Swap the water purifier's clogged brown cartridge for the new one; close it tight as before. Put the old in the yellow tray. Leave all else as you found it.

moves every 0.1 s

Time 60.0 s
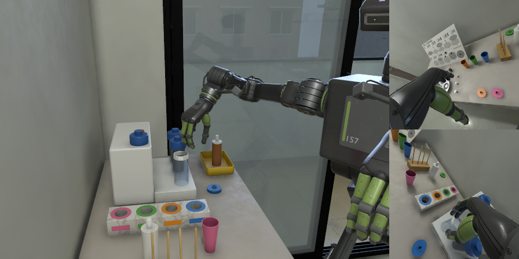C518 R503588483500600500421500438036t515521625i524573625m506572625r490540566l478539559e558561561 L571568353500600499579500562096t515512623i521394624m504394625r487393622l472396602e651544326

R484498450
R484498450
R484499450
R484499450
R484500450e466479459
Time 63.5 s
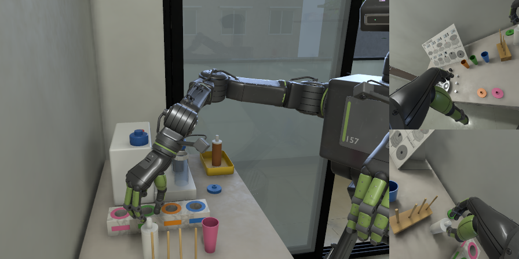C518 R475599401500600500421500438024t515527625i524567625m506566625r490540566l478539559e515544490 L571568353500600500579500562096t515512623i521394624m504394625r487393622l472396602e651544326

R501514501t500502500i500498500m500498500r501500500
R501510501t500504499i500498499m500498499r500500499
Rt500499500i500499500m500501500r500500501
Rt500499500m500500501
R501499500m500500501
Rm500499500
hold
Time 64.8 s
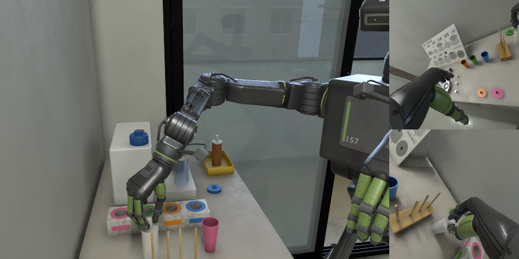C518 R475604401500600500421500438009t515534624i524558626m506558626r490540566l478539559e515546490 L571568353500600500579500562096t515512623i521394624m504394625r487393622l472396602e651544326

Rt500504500i500494500m500495500
Rt500502499i500498499m500499499
Rt500507498i499498499m500498498r500500498l501500499
R501496501t501508497i499498498m500498498r500500497l501500497
R501489501t501509498i499496499m500496499
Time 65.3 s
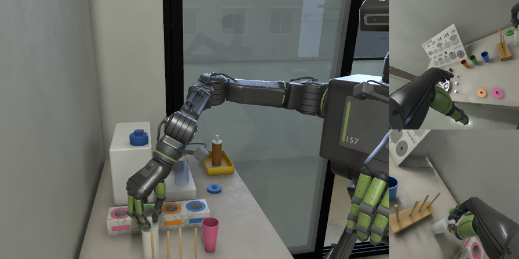C518 R475603401500600500421500438007t515535624i524557625m506557625r490540564l479539557e515546490 L571568353500600500579500562096t515512623i521394624m504394625r487393622l472396602e651544326

R501477501t501507498r500500497l501500497
R501466502r500500497e502484501
R502457505m499496498l500500498e503479503
R503451509r500500497l500501498
R503449515
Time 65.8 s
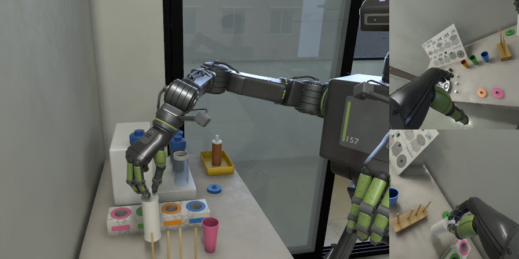C518 R476583404500600500421500438006t515535624i524556626m506556625r490540560l479540554e516538493 L571568353500600500579500562096t515512623i521394624m504394625r487393622l472396602e651544326

R504450522
R505454530r500501498l500501499
R507461537
R508468543e509491534
R509475547t500507498r499502499
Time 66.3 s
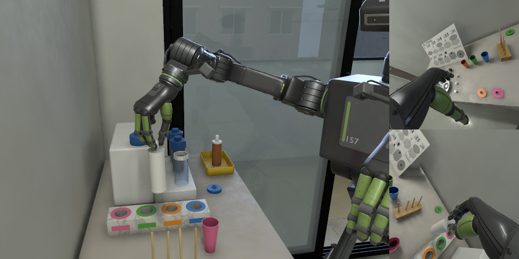C518 R478562423500600499421499438006t515535624i524556626m506556625r490541558l479541553e520531508 L571568353500600500579500562096t515512623i521394624m504394625r487393622l472396602e651544326

R509482550
R510489552
R510493553
R510497553
R510499553
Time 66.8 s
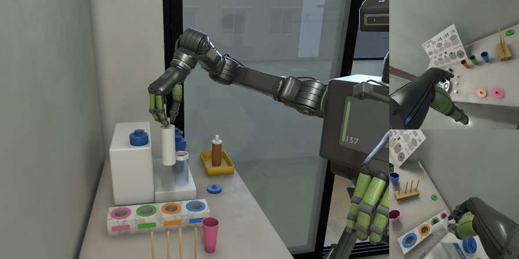C518 R483558451500600499421499438006t515535624i524556626m506556625r490542558l478541553e527537531 L571568353500600500579500562096t515512623i521394624m504394625r487393622l472396602e651544326

R510500553
R510500552
R510502552
R510504549
R509507543
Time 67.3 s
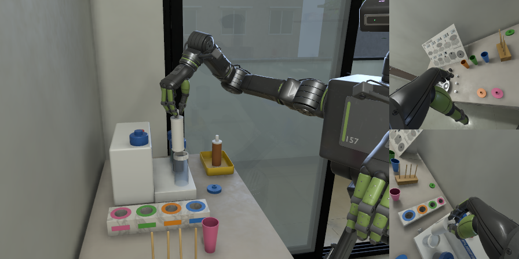C518 R488560479500600499421499438006t515535624i524556626m506556625r490542558l478541553e540549549 L571568353500600500579500562096t515512623i521394624m504394625r487393622l472396602e651544326

R507508531
R505508517
R503506507
R501503503i499495498
hold
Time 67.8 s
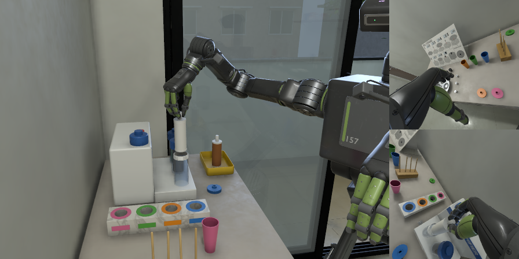C518 R489564487500600500421500438006t515535624i524556626m506556625r490542558l478541553e546555554 L571568353500600500579500562096t515512623i521394624m504394625r487393622l472396602e651544326

R502499501
hold
hold
hold
hold
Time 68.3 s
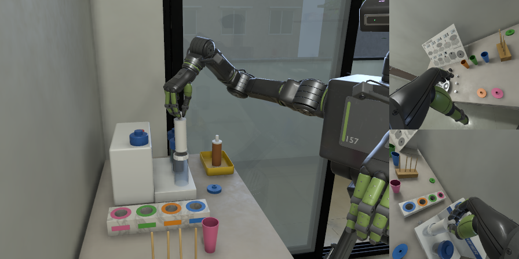C518 R489564487500600500421500438006t515535624i524556626m506556625r490542558l478541553e546555554 L571568353500600500579500562096t515512623i521394624m504394625r487393622l472396602e651544326

hold
hold
R502498498
hold
hold
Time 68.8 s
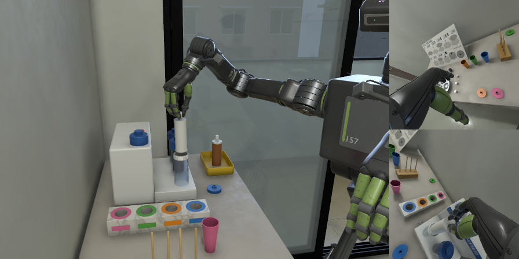C518 R489564487500600500421500438006t515535624i524556626m506556625r490542558l478541553e546555554 L571568353500600500579500562096t515512623i521394624m504394625r487393622l472396602e651544326

hold
R502500500
R502502499
R501503499
R501503499
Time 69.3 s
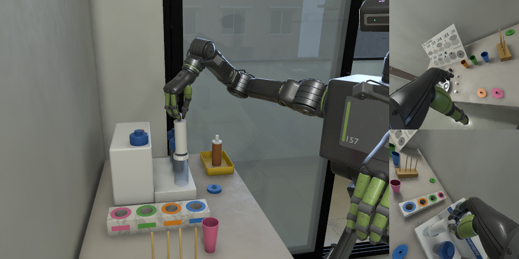C518 R489566486500600500421500438006t515535624i524556626m506556625r490542558l478541553e546555554 L571568353500600500579500562096t515512623i521394624m504394625r487393622l472396602e651544326

R501503499
R502502499
R502502500
R502502500
R502502500
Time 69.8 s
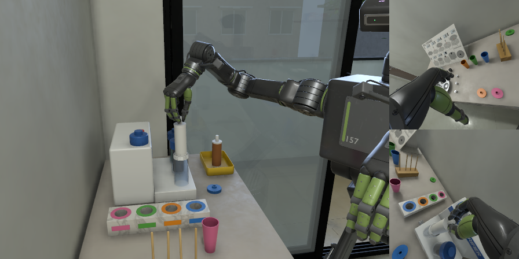C518 R489568486500600500421500438006t515535624i524556626m506556625r490542558l478541553e547555555 L571568353500600500579500562096t515512623i521394624m504394625r487393622l472396602e651544326

R502502500
R501502500
hold
hold
hold
R502504500
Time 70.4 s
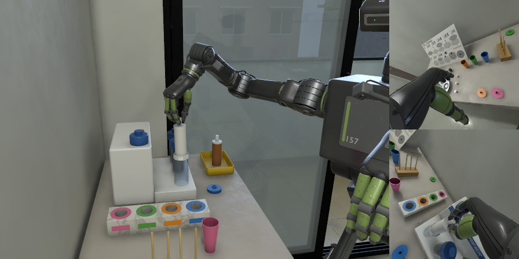C518 R489569486500600500421500438006t515535624i524556626m506556625r490542558l478541553e548556555 L571568353500600500579500562096t515512623i521394624m504394625r487393622l472396602e651544326

R502512500
R503522500e507508503
R503530500e509510505
R502534500e511509506
R502536501e511506506
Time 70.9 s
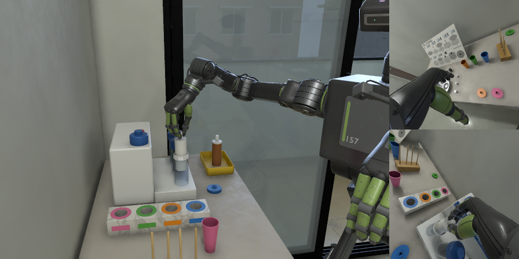C518 R489581486500600500421500438006t515535624i524556626m506556625r490542558l478541553e552560558 L571568353500600500579500562096t515512623i521394624m504394625r487393622l472396602e651544326

R502529500e508505504
R503522500
R502512500
R502508500
hold
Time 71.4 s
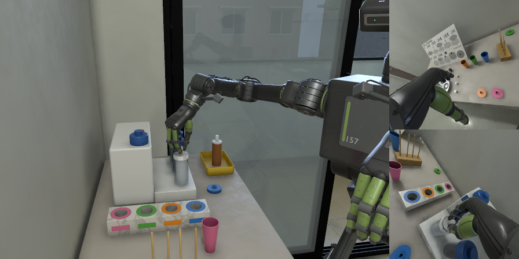C518 R489594487500600500421500438006t515535624i524556626m506556625r490542558l478541553e555561560 L571568353500600500579500562096t515512623i521394624m504394625r487393622l472396602e651544326

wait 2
Rt501505499i499496499m500498500
Rt500502500i500499500m500499500
Rt500499500i500501500m500501500
R501498499t500497500i500503500m500503500
R501493499t500495500i500505500m500506500
R501486500t500484499i500517499m500519499r500498503l500499502
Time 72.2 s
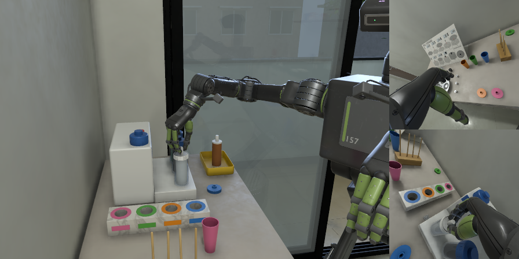C518 R489594486500600500421500438012t515531625i524559626m506559626r490542558l478541553e555561559 L571568353500600500579500562096t515512623i521394624m504394625r487393622l472396602e651544326

R501476501t500483500i499517500m500519500r501497504l501498503
R500468502t500488500i499515500r500499506l501497503
R496462506t500496500l501498503
R491462512r500501503l500500502
R486472521r500500502l500500502
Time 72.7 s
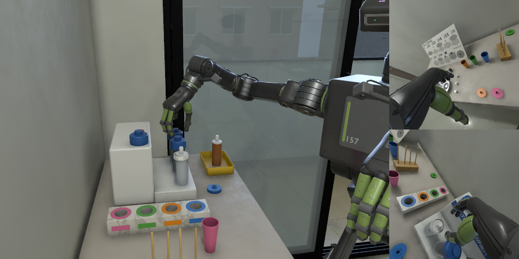C518 R487577490500600500421500438046t515516624i523577626m506578626r490540564l479538557e551559557 L571568353500600500579500562096t515512623i521394624m504394625r487393622l472396602e651544326

R480483528r500500502
R472492530l500500501
R464497526l500501501
R458499515
R455500503
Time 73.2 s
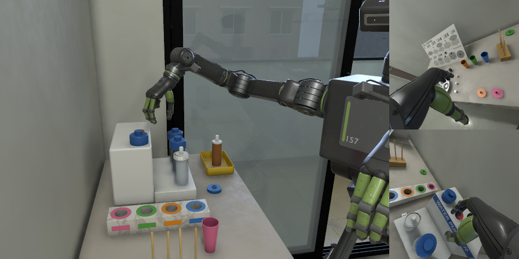C518 R469573503500600499421500438046t515517624i523578626m506578626r490540566l478539559e546555554 L571568354500600499579500562096t515512623i521394624m504394625r487393622l472396602e651544326

R459501496l501500501
R466503493
R478504495
R490505498
R497503500
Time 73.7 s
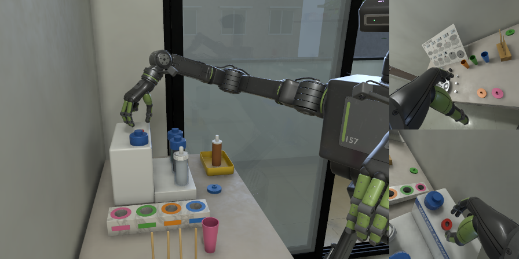C518 R453575501500600500421500438046t515517624i523578626m506578626r490540566l479539560e537549546 L571568353500600500579500562096t515512623i521394624m504394625r487393622l472396602e651544326

R499501499
hold
hold
hold
hold
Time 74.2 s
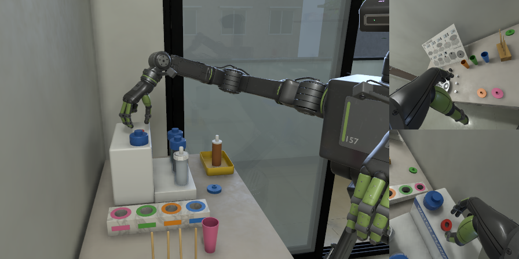C518 R453576501500600500421500438046t515517624i523578626m506578626r490540566l479539560e537549545 L571568353500600500579500562096t515512623i521394624m504394625r487393622l472396602e651544326

hold
R502506501t500501500i500499500m501499500
R503513500
R503515500
R502513500
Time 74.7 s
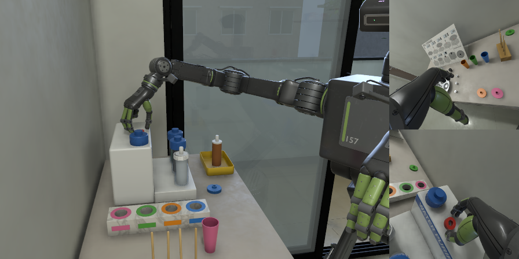C518 R453582501500600500421500438044t515517624i523577626m507577625r490540566l479539560e538550547 L571568353500600500579500562096t515512623i521394624m504394625r487393622l472396602e651544326

R501507500
hold
R502499500
hold
Rt500505500i500495500m500495500
hold
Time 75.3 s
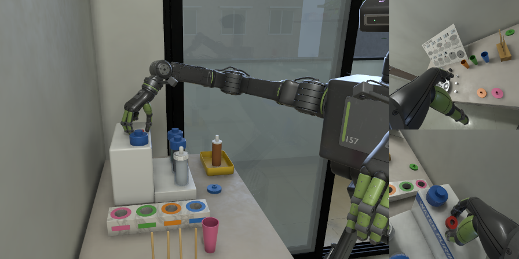C518 R453583501500600500421500438043t515518624i523576626m507576625r490540566l479539560e538551547 L571568353500600500579500562096t515512623i521394624m504394625r487393622l472396602e651544326

Ri500494500m500495500
Rt500504500i500494500m500495500
Rt500504500i500494500m500495500
Rt500504500i500494500m500494500
Rt500499500i500494500m500494500
